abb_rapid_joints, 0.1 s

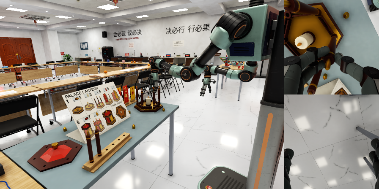R joints 7 15 94 15 -100 -89, 453 -320 828, 0 0 -100, 0 100 0, 126, tips 0 -75 146, 12 74 147, -12 74 147. L joints 36 -3 72 -1 -102 -19, 614 210 929, 9 -2 -100, -93 35 -9, 6, tips 0 11 144, 12 -11 146, -12 -11 146. Torso joints 791. Base. Camera -262 1065 1249, 74 -62 -28, -65 -76 -3
T_ROB_R: MoveAbsJ [6.6,14.5,94.0,14.7,-100.4,-89.0], vmax, fine, tool0;
T_ROB_R: g_MoveTo 126.1;
T_ROB_R: Set_thumb [0.0,-74.9,145.6];
T_ROB_R: Set_index [11.5,73.6,146.7];
T_ROB_R: Set_middle [-11.5,73.6,146.7];
T_ROB_L: MoveAbsJ [35.5,-2.8,71.9,-1.1,-102.3,-19.4], vmax, fine, tool0;
T_ROB_L: g_MoveTo 5.6;
T_ROB_L: Set_thumb [0.0,11.5,144.1];
T_ROB_L: Set_index [11.5,-11.4,145.7];
T_ROB_L: Set_middle [-11.5,-10.9,145.6];
Set_torso [791.2];
Set_base [0.0,0.0,0.0];

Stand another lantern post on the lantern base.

T_ROB_L: MoveAbsJ [35.1,-2.7,71.1,-1.1,-101.0,-19.4], vmax, fine, tool0;
T_ROB_L: g_MoveTo 0.0;
T_ROB_L: Set_thumb [0.0,-9.7,133.0];
T_ROB_L: Set_index [11.5,8.3,136.6];
T_ROB_L: Set_middle [-11.5,6.8,137.6];
